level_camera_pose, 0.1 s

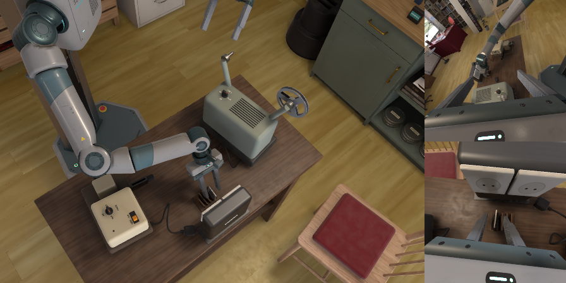R 97 1367 548, 25 91 -34, -82 1 -57, 46. L 94 962 969, -33 60 -73, -72 33 61, 128. Camera 1429, 6 87 49, 100 -7 0
R524842387525591466418501443046 L523741492467560427428533561128

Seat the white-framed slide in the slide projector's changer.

R524842387525591466418501443042
